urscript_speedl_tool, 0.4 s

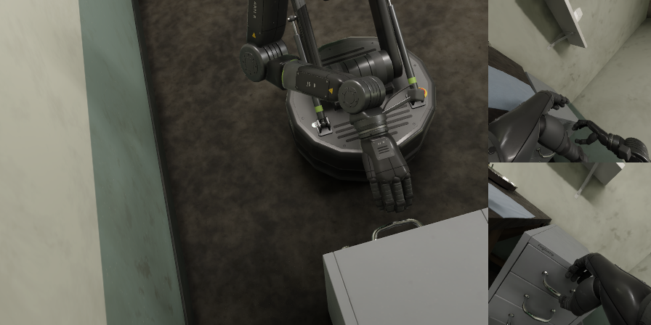R 154 908 349, 12 90 -43, 19 -45 -87, 34, tips 15 23 124, 21 71 126, 4 71 125, -12 72 122, -28 74 109. L 381 815 458, -100 1 -10, -9 27 96, 96, tips 15 12 123, 21 -106 124, 4 -106 125, -13 -107 122, -28 -104 102. Camera 1021, -16 88 44, 98 18 0

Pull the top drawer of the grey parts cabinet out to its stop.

speedl(in_tool([0.002, 0.000, 0.008, 0.01, -0.02, -0.02]), a=5) # right
rq_move(164) # right
set_thumb([0.000, 0.000, 0.000]) # right
set_index([0.000, 0.000, 0.000]) # right
set_middle([0.000, 0.000, 0.000]) # right
set_ring([0.000, 0.000, 0.000]) # right
set_little([0.000, 0.000, 0.000]) # right
speedl(in_tool([0.000, 0.000, 0.000, 0.00, 0.00, 0.00]), a=5) # left
rq_move(0) # left
set_thumb([0.000, 0.000, 0.000]) # left
set_index([0.000, 0.000, 0.000]) # left
set_middle([0.000, 0.000, 0.000]) # left
set_ring([0.000, 0.000, 0.000]) # left
set_little([0.000, 0.000, 0.000]) # left
